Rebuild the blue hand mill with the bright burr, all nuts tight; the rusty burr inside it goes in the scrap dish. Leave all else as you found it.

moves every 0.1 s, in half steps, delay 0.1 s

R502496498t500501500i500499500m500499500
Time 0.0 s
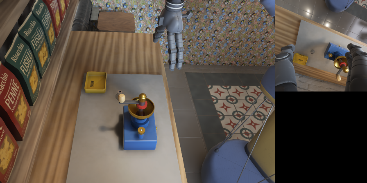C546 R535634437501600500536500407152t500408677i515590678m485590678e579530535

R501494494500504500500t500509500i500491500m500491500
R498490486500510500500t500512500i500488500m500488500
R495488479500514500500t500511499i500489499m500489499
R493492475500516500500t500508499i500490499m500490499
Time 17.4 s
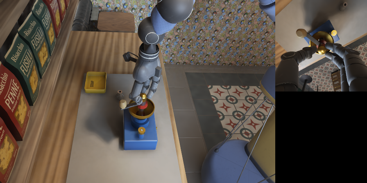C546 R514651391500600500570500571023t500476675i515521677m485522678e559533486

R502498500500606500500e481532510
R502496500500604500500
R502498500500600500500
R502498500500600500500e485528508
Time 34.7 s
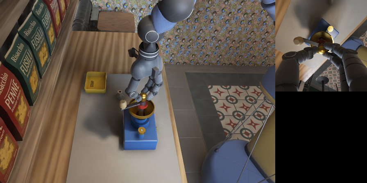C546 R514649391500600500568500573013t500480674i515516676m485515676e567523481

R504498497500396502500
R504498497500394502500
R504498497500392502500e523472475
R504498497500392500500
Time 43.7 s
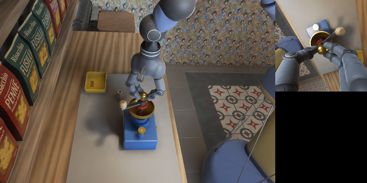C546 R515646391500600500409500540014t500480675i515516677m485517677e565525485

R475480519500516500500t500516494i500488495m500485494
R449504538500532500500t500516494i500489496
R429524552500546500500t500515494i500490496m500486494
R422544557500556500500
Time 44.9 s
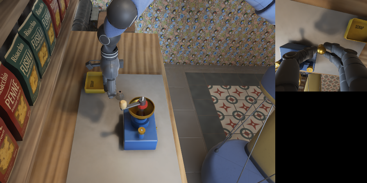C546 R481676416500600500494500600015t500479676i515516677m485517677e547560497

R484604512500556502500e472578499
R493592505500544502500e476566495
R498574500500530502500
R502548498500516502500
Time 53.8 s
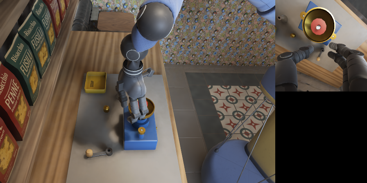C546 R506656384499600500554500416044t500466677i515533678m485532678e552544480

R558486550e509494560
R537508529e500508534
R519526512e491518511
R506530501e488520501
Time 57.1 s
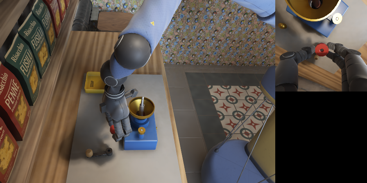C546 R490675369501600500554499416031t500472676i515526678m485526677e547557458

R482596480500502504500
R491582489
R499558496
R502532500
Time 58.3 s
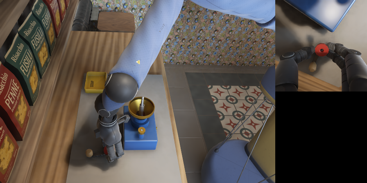C546 R485700364500600500553500415032t500472676i515526678m485526678e542573450

R502476498t500497500i500503500m500503500
R502454498t500496500i500504500m500504500
R506440503t500488500i500512500m500512500
R507440505500498500500t500481500i500519500m500519500
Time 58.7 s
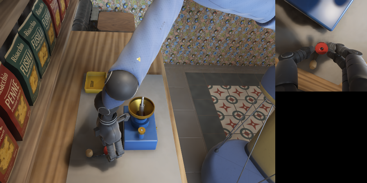C546 R485695364500600500553500415039t500468676i515530678m485530678e543571451

R511446507t500476500i500525500m500525500e510470503
R515446510t500478500i500524500m500523500
R518448514502498500500
R522448517t500493500m500508500
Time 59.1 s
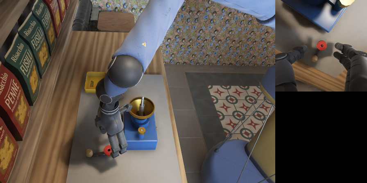C546 R487683366499600500554500416095t500441677i515558678m485558678e546561455

R526452519500498498500
R528452522
R530456522500498500500
R531458524
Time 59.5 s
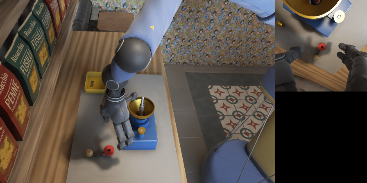C546 R491674370500600500555500416103t500437677i515563678m485562678e547556461

R533460524502498498500e511474526
R533464528502498498500e511474528
R535464526
R537466529500498500500
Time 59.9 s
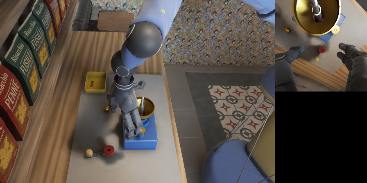C546 R497666376499600500556500417103t500437677i515563678m485562678e550550468

R537468531
R539472531500498498500
R539474531
R540478531e511486538
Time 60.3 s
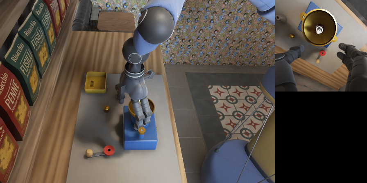C546 R505660382499600500557500418103t500437677i515563678m485562678e552545478

R542486533500498500500
R540496533
R529516524
R517532512502500498500
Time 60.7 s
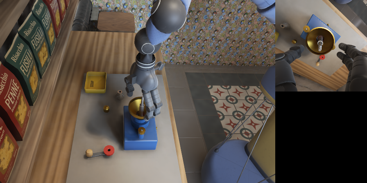C546 R513658389499600499558500419103t500437677i515563678m485562678e554543487

R506536503
R502526498
R502512498
hold
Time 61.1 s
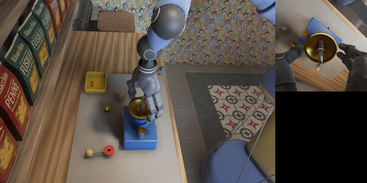C546 R514665391500600500558500419103t500437677i515563678m485562678e552546488

hold
hold
Rt500506500i500496500m500496500
Rt500507500i500489500m500489500
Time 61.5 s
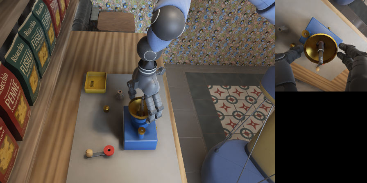C546 R514665391500600500558500419102t500438677i515562678m485562678e552547488

Rt500505500m500490500
Rt500497500i500495500m500495500
Rt500503500i500498500m500498500
Rt500511500i500495500m500495500
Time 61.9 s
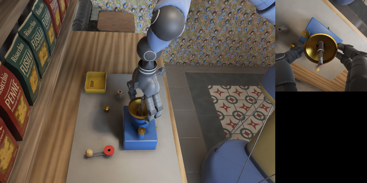C546 R514665391500600500558500419094t500438677i515556678m485555678e552547488

Rt500518500i500491500m500491500
Rt500516500
Rt500517499i500487499m500487499
R504492499
R504472499e506486501
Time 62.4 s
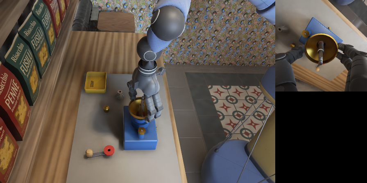C546 R514665391500600500558500419091t500442677i515556678m485555678e552547488

R502448500e514474502
R502428498e518468502
R504420499e520468500
R502416498e520464498
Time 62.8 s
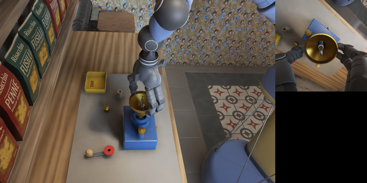C546 R514652391500600500558500419091t500442677i515555678m485555678e556539489

R502418498e521464496
R502418498e523464495
R504420499e534452488
R505424495500498500500e541442479
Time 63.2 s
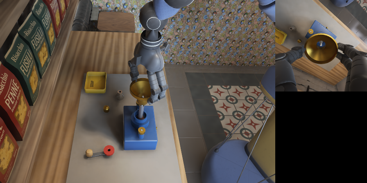C546 R514638391500600500558500419091t500442677i515555678m485555678e560533489

R504436484500496500500e532452472
R505472462502494500500
R504512438502492500500
R504548422500490500500
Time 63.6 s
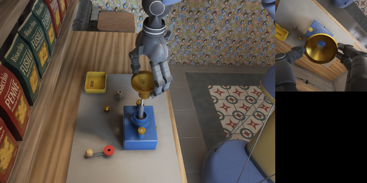C546 R515630384500600500561500421091t500442677i515555678m485555678e565524480

R506568418500486500500
R508578422500484500500
R509582427498484502500
R509586431498484502500
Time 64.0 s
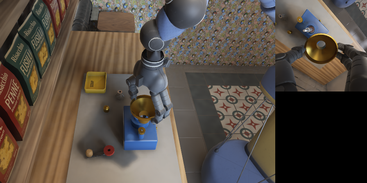C546 R515644370501600501568500427091t500442677i515555678m485555678e561530468

R506590434498484502500
R506594438498484500500
R507598442500484500500
R506600450500484502500
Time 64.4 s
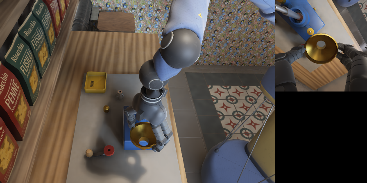C546 R516666355501600501577500436091t500442677i515555678m485555678e554545452

R505600460498486502500e477562455
R503592474498488502500e480556469
R504578486498492502500e480550479
R503552494
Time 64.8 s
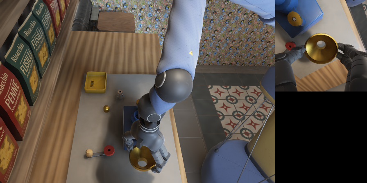C546 R516684349500600501582500443091t500442677i515555678m485555678e551554445

R504528499
R502510500
hold
hold
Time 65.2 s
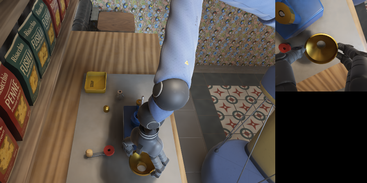C546 R517690349500600500583500444091t500442677i515556678m485555678e549558444

Rt500512500i500490500m500490500
Rt500504500i500497500m500497500
Rt500499500i500501500m500501500
R504494500t500498500i500502500m500502500
R504476499t500497500i500503500m500503500
R502454498t500504500i500498500m500498500
R502446502500502500500t500511500i500493500m500493500
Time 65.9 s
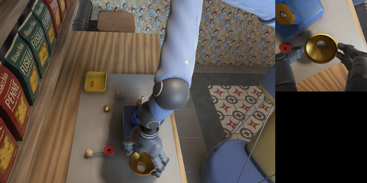C546 R517687348500600500583500444097t500439677i515558678m485558678e549556445

R503450508t500516499i500488500m500488500
R500456514500504500500t500501500i500498500m500498500e509478511
R500456516500506500500t500503500i500493500m500493500
R502458520502506500500t500510500i500488500m500488500
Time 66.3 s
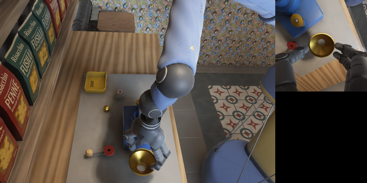C546 R516678350500600499582500442076t500451676i515550678m485550678e551552448

R501458522502506500500t500512500
R501462522t500512500i500488500m500488500
R501462524500506500500t500512500i500488500m500488500
R501460526500506500500t500512500i500488500m500488500
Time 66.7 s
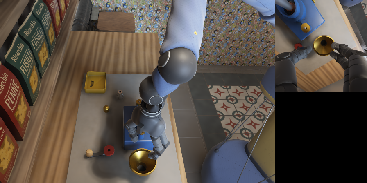C546 R516670355500600500579500439055t500461677i515538678m485538678e552547453

R501462528500506500500t500513500i500488500m500488500
R503464529500506498500t500505499i500496499m500496499
R500464530500508500500t500510497i500492498m500492498e507482523
R500464530502506500500t500502500i500499500m500499500
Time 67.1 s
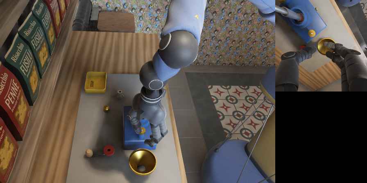C546 R516663361500600499576500436028t500475677i515525678m485525678e553543460

R500466530502506500500t500506499i500495499m500495499
R500468530500506500500t500498501i500499501m500500501
R500468532500508500500t500502500i500498500m500498500
R502468534t500497501i500501501m500501501
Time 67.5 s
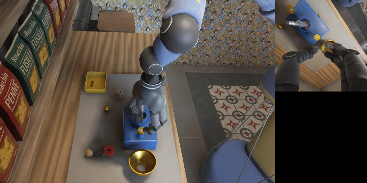C546 R515656368500600499573500431020t500479676i515521677m485521677e556538468

R500468534502506500500t500498501
R500470534502508500500
R500474534500508500500
R501476538500506500500e506492533
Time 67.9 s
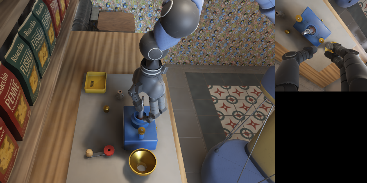C546 R515650376500600500569500428022t500477677i515522678m485522678e557536475

R501478540500506500500e508490531
R501480540500506500500
R501488540502506498500
R499502540502506498500
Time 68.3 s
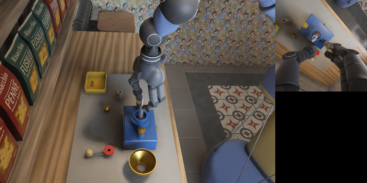C546 R514646383499600499566500425022t500477677i515522678m485522678e559534482

R500514536500504500500
R501528526500504500500
R502536516500504500500
R501548504e482528500
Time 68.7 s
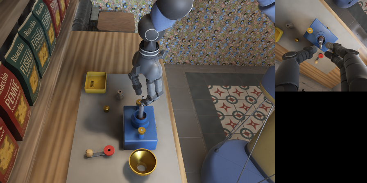C546 R514649391500600499564500423022t500477677i515522678m485522678e558536488

R502558500500502500500e480530496
R502564498
R504562499
R504548500
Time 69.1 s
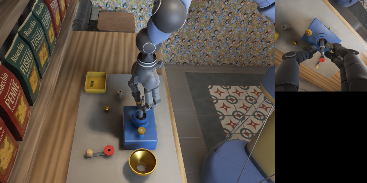C546 R514661392500600500562500422022t500477677i515522678m485522678e555541488

R504530499
R502514498
hold
hold
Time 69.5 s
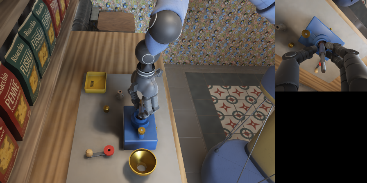C546 R514669392500600500562500422022t500477677i515522678m485522678e552546488

hold
Rt500505500i500495500m500495500
hold
Rt500505500i500495500m500495500
Rt500505500i500495500m500495500
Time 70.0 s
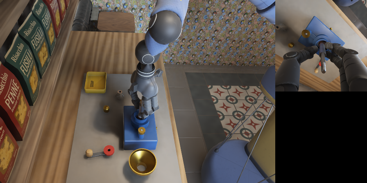C546 R514669392500600500562499422015t500480677i515519678m485519678e552546488

Rt500505500i500495500m500495500
Rt500505500i500495500m500495500
Rt500500499i500499500m500498500
Rt500505498i500497499m500497499
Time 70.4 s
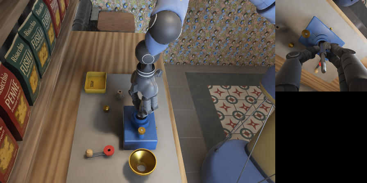C546 R514669392500600500562499422007t500485677i515514679m485514679e552546488

Rt500509496i500494497m500494497
R504494499t500513495i500491496m500491496
R504472499
R504446499e514474498
